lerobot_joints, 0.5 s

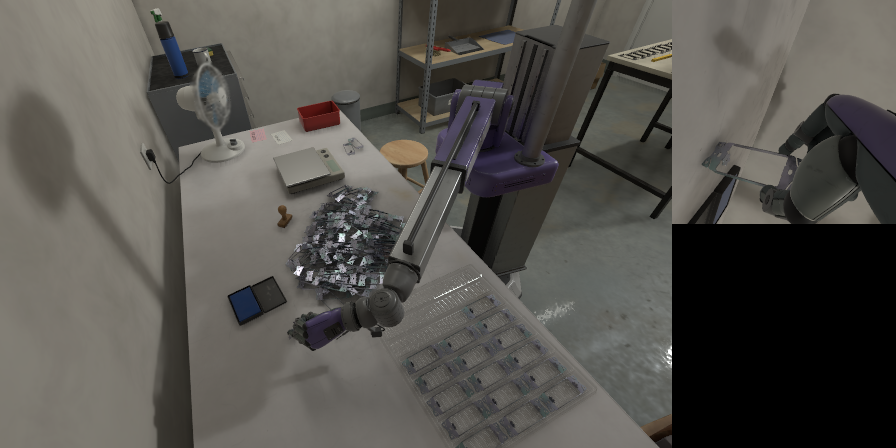R joints -46 80 298 -76 -56 14, 780 487 78, 59 -72 -38, 77 63 0, 15, tips 14 23 122, 15 72 123, 7 34 78, -8 29 71, -17 31 63. Torso joints 554. Base. Camera 736 954 819, -12 -73 -68, -97 24 -9
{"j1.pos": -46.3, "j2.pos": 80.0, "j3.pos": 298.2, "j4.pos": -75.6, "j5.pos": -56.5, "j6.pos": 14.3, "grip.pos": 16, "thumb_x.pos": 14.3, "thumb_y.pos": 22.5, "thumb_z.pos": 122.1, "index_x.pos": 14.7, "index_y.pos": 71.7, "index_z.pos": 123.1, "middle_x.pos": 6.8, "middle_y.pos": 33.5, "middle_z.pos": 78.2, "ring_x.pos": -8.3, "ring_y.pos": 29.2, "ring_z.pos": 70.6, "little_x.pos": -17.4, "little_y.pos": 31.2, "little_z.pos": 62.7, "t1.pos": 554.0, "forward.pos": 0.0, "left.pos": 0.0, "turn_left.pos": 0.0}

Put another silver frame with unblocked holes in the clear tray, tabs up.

{"j1.pos": -41.9, "j2.pos": 85.3, "j3.pos": 283.9, "j4.pos": -33.3, "j5.pos": -50.5, "j6.pos": 5.8, "grip.pos": 0, "thumb_x.pos": 15.5, "thumb_y.pos": 28.2, "thumb_z.pos": 121.1, "index_x.pos": 15.7, "index_y.pos": 66.0, "index_z.pos": 122.4, "middle_x.pos": 6.8, "middle_y.pos": 33.8, "middle_z.pos": 77.5, "ring_x.pos": -8.4, "ring_y.pos": 28.9, "ring_z.pos": 69.4, "little_x.pos": -16.6, "little_y.pos": 31.5, "little_z.pos": 63.7, "t1.pos": 553.9, "forward.pos": -0.1, "left.pos": 0.1, "turn_left.pos": 0.0}
